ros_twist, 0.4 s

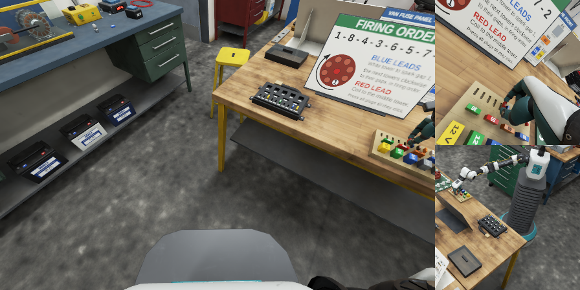R 465 -709 52, 0 0 -100, 80 -59 0, 6, tips 15 32 124, 15 61 126, 7 45 63, -10 41 57, -22 41 51. Base. Camera 101 -7 531, 59 0 -81, -1 -100 0

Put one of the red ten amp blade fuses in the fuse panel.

twist: {linear: {x: 0.028, y: 0.051, z: 0.087}, angular: {x: 0.00, y: 0.00, z: 0.00}}
gripper: {position: 0.000}
thumb: {thumb_x: 0.000, thumb_y: 0.000, thumb_z: 0.000}
index: {index_x: 0.000, index_y: 0.000, index_z: 0.000}
middle: {middle_x: 0.000, middle_y: 0.000, middle_z: 0.000}
ring: {ring_x: 0.001, ring_y: 0.004, ring_z: -0.003}
little: {little_x: 0.000, little_y: 0.000, little_z: 0.000}
cmd_vel: {linear: {x: 0.000, y: 0.000}, angular: {z: 0.000}}
